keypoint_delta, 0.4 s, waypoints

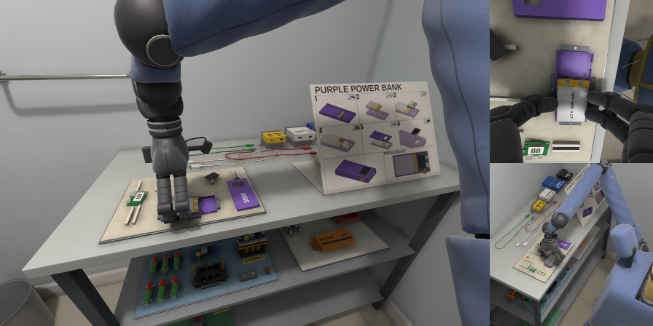R -152 296 336, 0 100 -4, 24 -4 -97, 43, tips 0 -33 159, 15 33 161, -15 33 161. Base. Head -14 28. Camera 314, 0 47 88, 100 0 0

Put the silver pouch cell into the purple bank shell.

R500500500499501503502500495t500498500i500501500m500502500 B500500500
